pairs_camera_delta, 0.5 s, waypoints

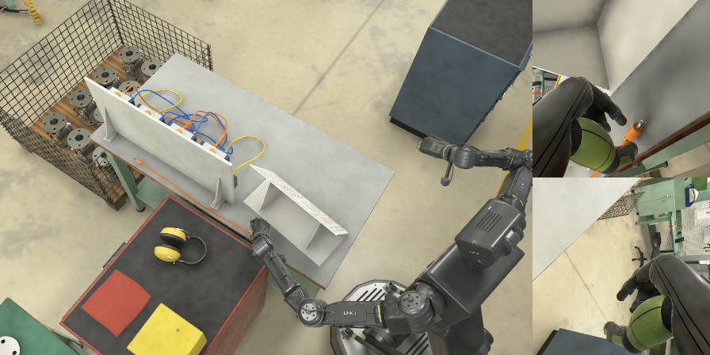R 626 -107 1757, 24 -5 97, -89 -42 20, 17, tips 15 24 124, 15 70 125, 7 43 74, -10 40 66, -22 39 60. L -49 225 1839, -49 23 84, -45 76 -47, 13, tips 15 -27 124, 15 -66 126, 6 -43 74, -10 -40 66, -21 -39 59. Base. Camera 2550, 3 -48 -88

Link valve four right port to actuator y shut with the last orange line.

R: position x=+0 y=+0 z=+0 rotation rx=+0.1 ry=+0.0 rz=+0.0 grip=+1 thumb thumb_x=+0 thumb_y=-1 thumb_z=+0 index index_x=+0 index_y=+0 index_z=+0 middle middle_x=+0 middle_y=+0 middle_z=+0 ring ring_x=+0 ring_y=+0 ring_z=+0 little little_x=+0 little_y=+0 little_z=+0 | L: position x=+0 y=+6 z=+11 grip=+2 thumb thumb_x=+0 thumb_y=+1 thumb_z=+0 index index_x=+0 index_y=-1 index_z=+0 middle middle_x=+0 middle_y=+0 middle_z=+1 ring ring_x=+0 ring_y=+0 ring_z=+0 little little_x=+0 little_y=+0 little_z=-1 | base forward=+0 left=+0 turn_left=+0.0
